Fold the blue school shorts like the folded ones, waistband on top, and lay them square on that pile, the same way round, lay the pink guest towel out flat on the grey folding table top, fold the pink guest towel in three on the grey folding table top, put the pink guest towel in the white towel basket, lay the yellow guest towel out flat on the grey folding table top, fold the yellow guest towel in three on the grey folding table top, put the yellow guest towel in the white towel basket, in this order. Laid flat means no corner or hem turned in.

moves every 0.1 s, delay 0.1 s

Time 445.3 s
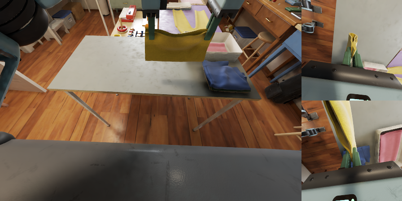C559 R552550347501600505504495600007e598509284 L501550349501600504503496600007e442511298

B530473500
B533470499
B536468499
B539466500
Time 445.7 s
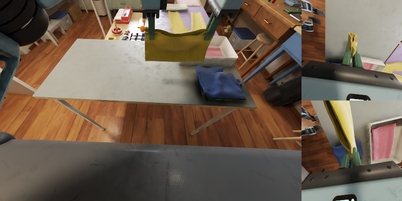C559 R552550347501600504504496600007e597509283 L501550349501600504503496600007e441511297

B541464500
B542463500
L500500500 B543462500
B543461500
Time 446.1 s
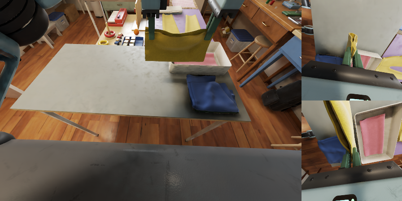C559 R552550347500600504503496600007e597509283 L501550349501600504503496600007e440511296

B542462499
B541463499
B539465500
B537467500
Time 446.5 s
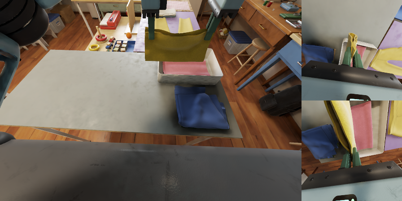C559 R552550347500600504503496600007e597509283 L501550349500600504503496600007e440511296

B535469500
B533471500
B529475500
B525478499
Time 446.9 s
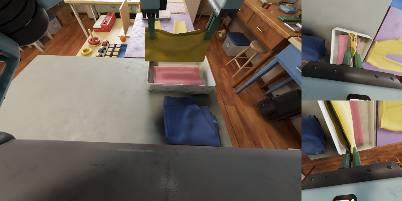C559 R552550347500600504503496600007e597509283 L501550349500600504503496600007e441511297

B520482499
B515486500
B511490500
R499499499 B507494500
